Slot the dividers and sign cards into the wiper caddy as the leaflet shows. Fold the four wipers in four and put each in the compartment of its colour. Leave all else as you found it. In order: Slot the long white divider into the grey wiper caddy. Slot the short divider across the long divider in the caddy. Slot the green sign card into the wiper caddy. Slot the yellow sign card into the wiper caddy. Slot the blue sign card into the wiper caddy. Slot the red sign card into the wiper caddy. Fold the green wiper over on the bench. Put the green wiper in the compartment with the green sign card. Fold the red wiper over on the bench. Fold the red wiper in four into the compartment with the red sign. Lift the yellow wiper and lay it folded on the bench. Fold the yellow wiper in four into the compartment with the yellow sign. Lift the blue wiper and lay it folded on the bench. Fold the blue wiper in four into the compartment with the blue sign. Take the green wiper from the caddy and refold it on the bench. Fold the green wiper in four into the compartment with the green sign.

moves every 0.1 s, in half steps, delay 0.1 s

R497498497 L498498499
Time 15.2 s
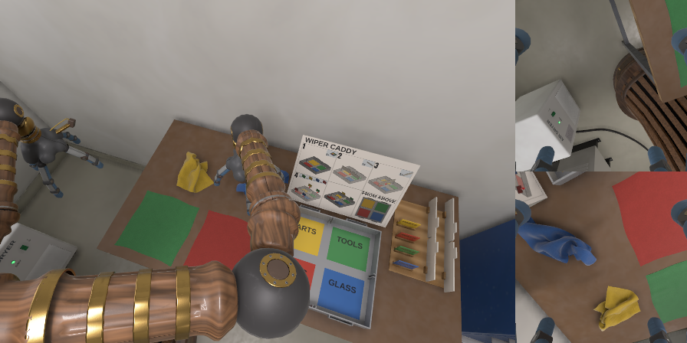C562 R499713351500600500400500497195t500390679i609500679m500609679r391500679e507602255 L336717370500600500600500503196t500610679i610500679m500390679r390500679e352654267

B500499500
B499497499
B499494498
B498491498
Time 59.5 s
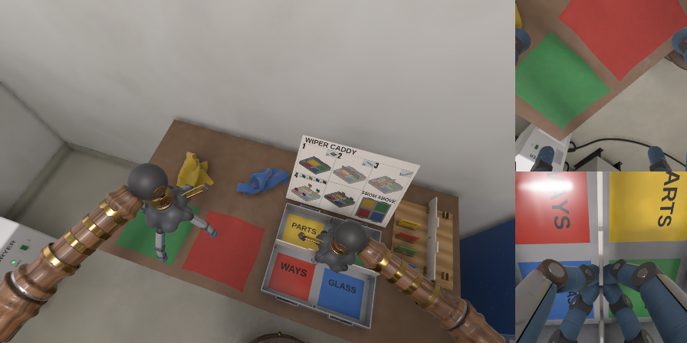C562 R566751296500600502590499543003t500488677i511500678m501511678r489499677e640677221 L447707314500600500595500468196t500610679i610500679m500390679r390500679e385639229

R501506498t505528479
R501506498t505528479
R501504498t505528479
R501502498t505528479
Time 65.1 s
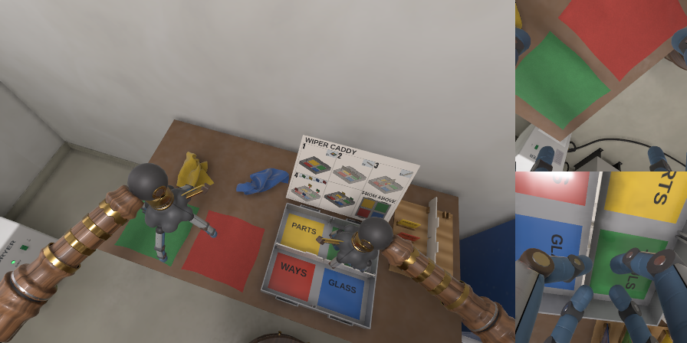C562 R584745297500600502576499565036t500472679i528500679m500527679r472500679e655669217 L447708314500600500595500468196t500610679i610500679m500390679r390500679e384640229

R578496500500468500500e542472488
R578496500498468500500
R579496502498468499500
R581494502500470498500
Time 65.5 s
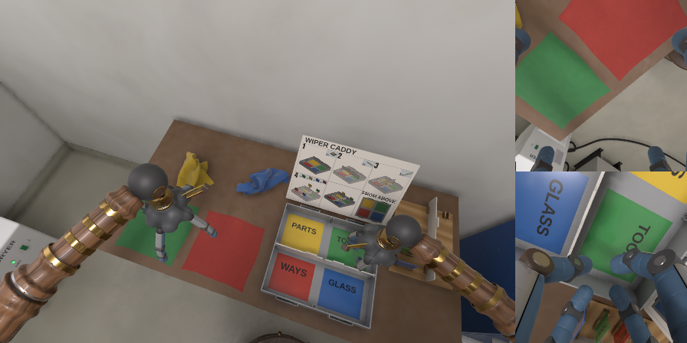C562 R601744298500600502557499582036t500472679i528500679m500527679r472500679e665663213 L447707314500600500595500468196t500610679i610500679m500390679r390500679e384639229

R580496500500470500500e538470487
R578496500498468500500
R579494502498468500500
R578496500500468500500
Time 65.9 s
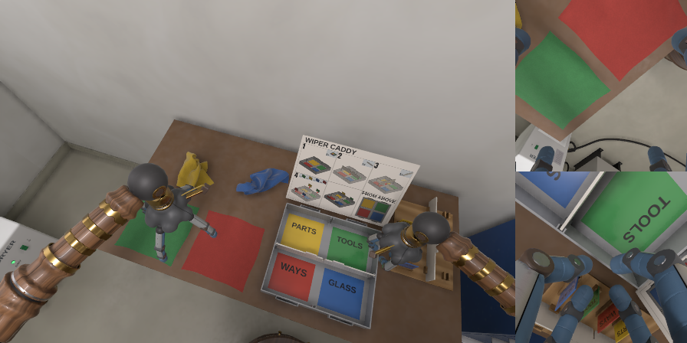C562 R619743299500600501535499594036t500472679i528500679m500527679r472500679e674657209 L447707314500600500595500468196t500610679i610500679m500390679r390500679e384640229

R580496500500468498500e528470489
R578496500500468498500e525468494
R575494503500468500500e521472495
R566496503500468500500e516476498
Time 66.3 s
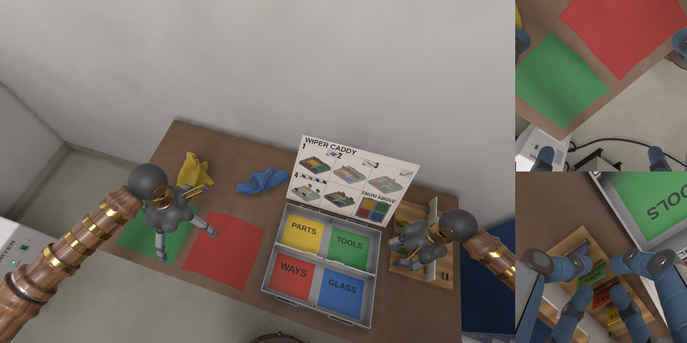C562 R636743300500600501510499600036t500472679i528500679m500527679r472500679e680651206 L447707314500600500595500468196t500610679i610500679m500390679r390500679e384640229

R563498506500470498500e511478504
R560500509500472500500e508482506
R566502517500474500500e503482512
R574504526500476500500
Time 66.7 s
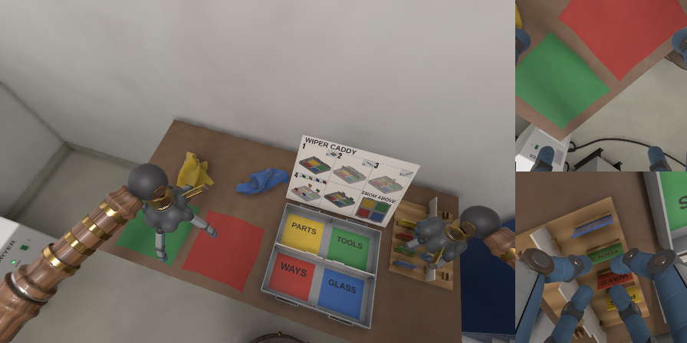C562 R651743303500600500487500599036t500472679i528500679m500527679r472500679e683646206 L447707314500600500595500468196t500610679i610500679m500390679r390500679e384639229

R576506536500476500500
R575508540500474500500
R569508541501472498500
R562512537503472497500
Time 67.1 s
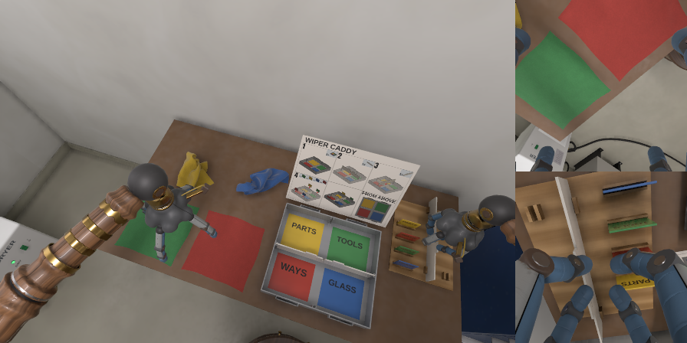C562 R667745312499600499467501594036t500472679i528500679m500527679r472500679e679644213 L447707314500600500595500468196t500610679i610500679m500390679r390500679e384639229

R542530523502482500500
R523544511502494500500e470512532
R509540502501498498500
R504524499
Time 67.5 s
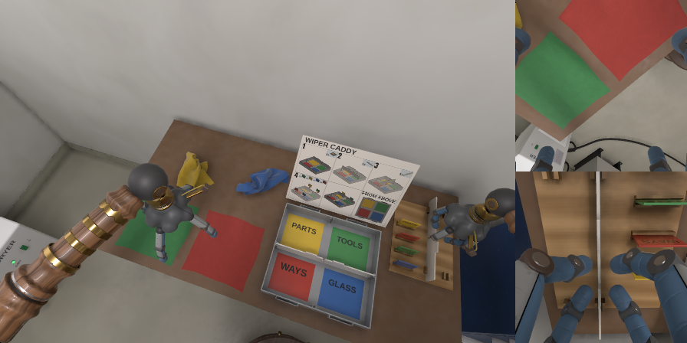C562 R675752317499600499456500590036t500472679i528500679m500527679r472500679e674645219 L447707314500600500595500468196t500610679i610500679m500390679r390500679e384639229

R499512496
R499502496
hold
hold
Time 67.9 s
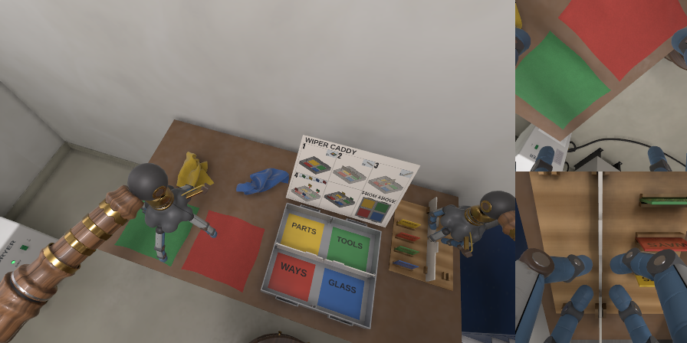C562 R675755317500600500456500590036t500472679i528500679m500527679r472500679e674646219 L447707314500600500595500468196t500610679i610500679m500390679r390500679e384639229

R500502498t500503500i498500500m500498500r502500500
R500504498t500504498i496500498m500496498r504500498
R500510498t500511495i484500493m500485493r515500493
R501514498t500501500i499500500m500499500r501500500
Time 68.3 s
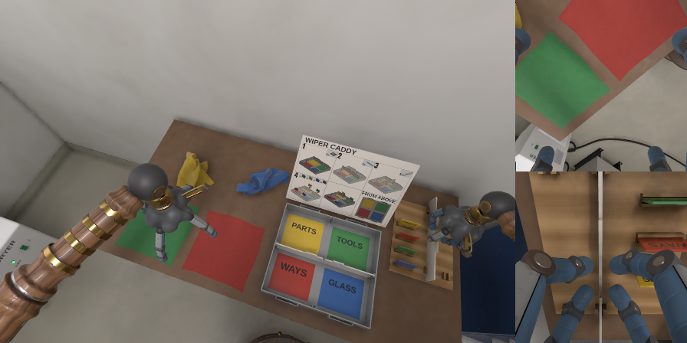C562 R675756317500600500456500590029t500476678i525500678m500525677r475500678e673647219 L447707314500600500595500468196t500610679i610500679m500390679r390500679e384639229

R501518496t500506497i491500496m500491496r509500496
R501520496t500495503i506500504m500506504r494500504
R501520498
R501516498
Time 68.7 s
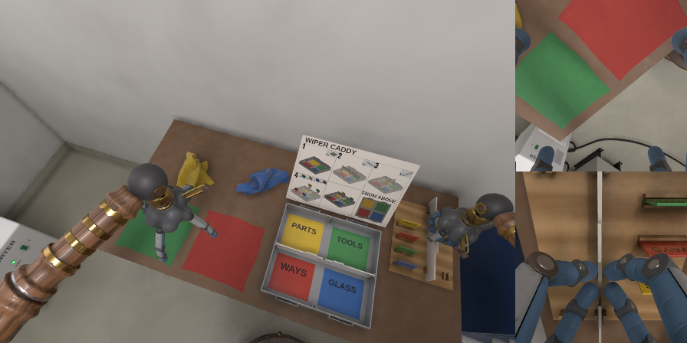C562 R675760317500600500456500590022t500478677i520500677m500520676r480500676e670649221 L447707314500600500595500468196t500610679i610500679m500390679r390500679e384639229

R500510498
R500504498
hold
R501500496
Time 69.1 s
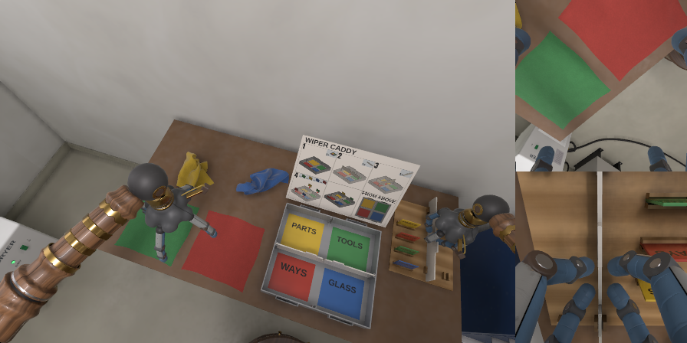C562 R675762317500600500456500590029t500475679i524500679m500524679r476500679e669650221 L447707314500600500595500468196t500610679i610500679m500390679r390500679e384639229

hold
hold
Rt500503500i497500500m500498500r502500500
Rt500506500i495500500m500495500r505500500
Ri495500500
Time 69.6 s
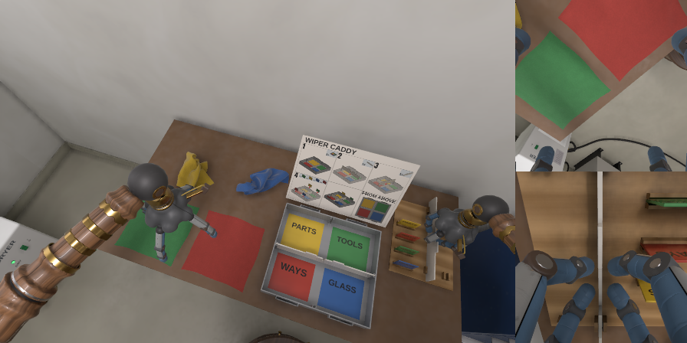C562 R675763317500600500456500590027t500477679i523500679m500523679r476500679e669650221 L447707314500600500595500468196t500610679i610500679m500390679r390500679e384639229

Rt500506500i494500500m500495500r505500500
Rt500506500i494500500m500495500r505500500
Rt500506500i494500500m500495500r505500500
Rt500506500i494500500m500495500r505500500
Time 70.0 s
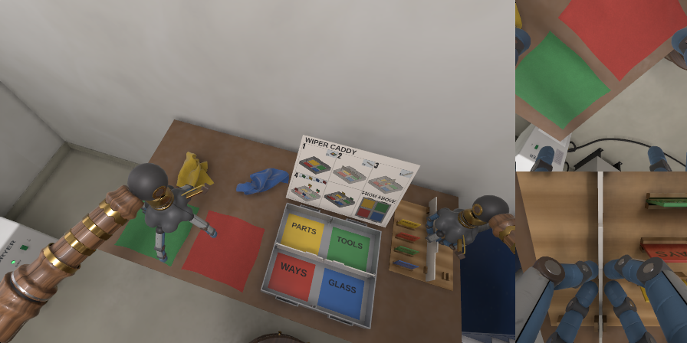C562 R675763317500600500456500590013t500485679i517500679m500517679r482500679e669650221 L447707314500600500595500468196t500610679i610500679m500390679r390500679e384639229

Rt500501500i499500500m500494500r506500500
Rt500500499i499500499m500499500r506500500
Rt500504498i495499498m499497498r502500499
Rt500515492i479499488m499482489r516500489
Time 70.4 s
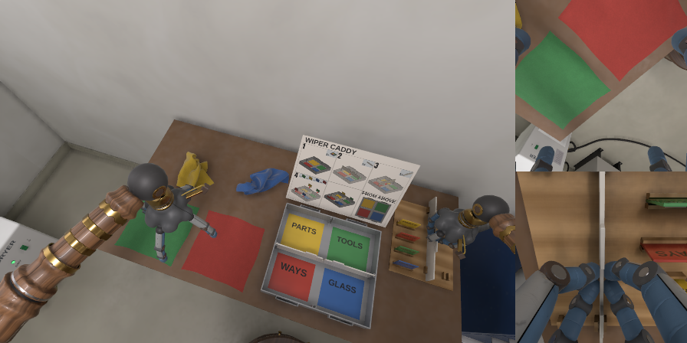C562 R675762317500600500456500590010t500486680i516501680m501515680r487500680e669650221 L447707314500600500595500468196t500610679i610500679m500390679r390500679e384639229

Rt500525485i465499476m499468477r530501477
Rt500530478i458499465m499459466r539501467
Rt500529479i459497467m498461468r537501470
Rt500528480r536501471
